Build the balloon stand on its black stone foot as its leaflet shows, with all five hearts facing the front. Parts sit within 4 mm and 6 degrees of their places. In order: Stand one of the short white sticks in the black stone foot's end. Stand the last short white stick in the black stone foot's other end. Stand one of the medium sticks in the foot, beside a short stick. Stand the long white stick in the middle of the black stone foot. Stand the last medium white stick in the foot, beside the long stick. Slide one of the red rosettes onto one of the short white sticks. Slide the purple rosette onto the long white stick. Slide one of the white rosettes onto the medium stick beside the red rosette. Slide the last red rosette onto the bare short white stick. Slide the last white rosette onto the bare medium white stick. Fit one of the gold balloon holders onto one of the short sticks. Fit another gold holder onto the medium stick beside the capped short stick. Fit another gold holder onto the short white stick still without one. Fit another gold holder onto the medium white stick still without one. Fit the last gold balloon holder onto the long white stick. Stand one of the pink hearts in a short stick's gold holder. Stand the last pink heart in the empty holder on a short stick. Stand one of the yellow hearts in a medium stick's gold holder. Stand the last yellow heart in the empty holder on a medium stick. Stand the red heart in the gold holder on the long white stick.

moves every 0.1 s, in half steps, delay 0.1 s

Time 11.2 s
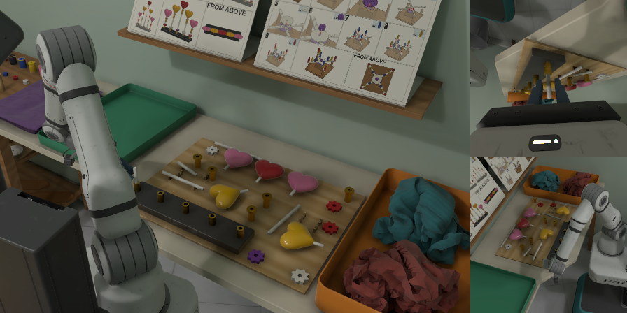C534 R432704522574568498503500600024e420594471

R496470522505510521500
R501472530506510528500
R511478532509512531500
R519482530508514533500
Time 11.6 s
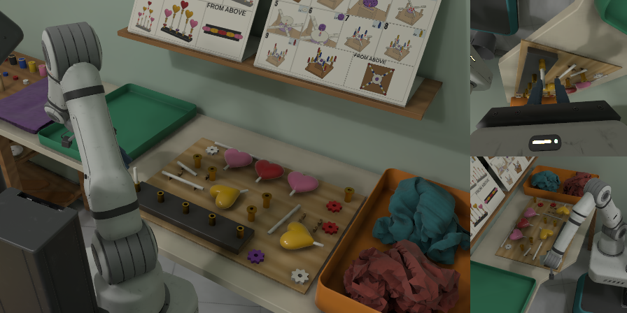C534 R430698527563578496509497600024e425590467

R527492527508514533500
R533498528510512534500
R538504526512512535500
R542508523512514535500
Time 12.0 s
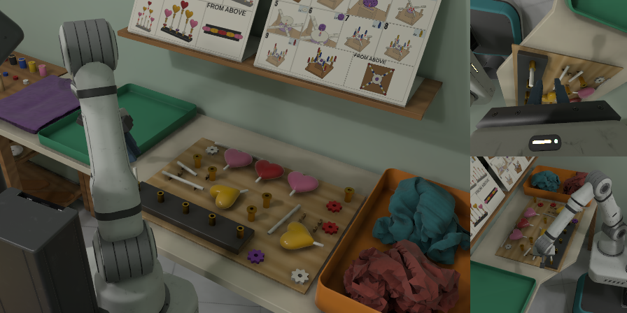C534 R436696533542591497520494598024e434587463

R543512522511514532500
R545514522511514532500
R546514521512514533500
R547516522512514533500
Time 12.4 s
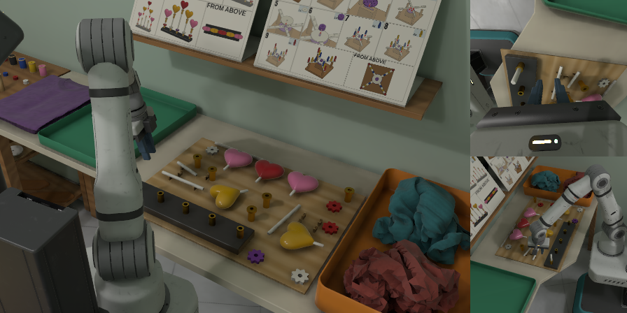C534 R445698538518598501532493595024e443586462

R546516521512516533500
R546518519513516531500
R548518520513516531500
R548520520513516531500
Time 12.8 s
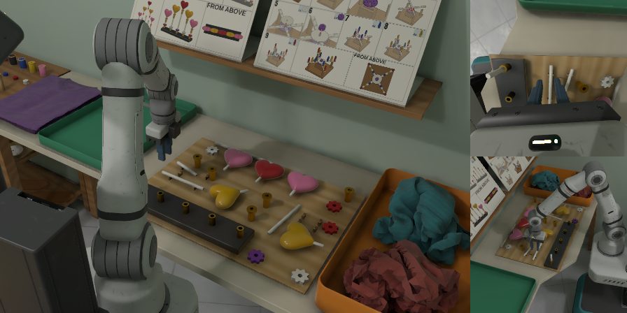C534 R455702542494599510544494590024e450586463

R547522522516516530500
R545522518514516530500
R543522517512516529500
R539526515512514526500
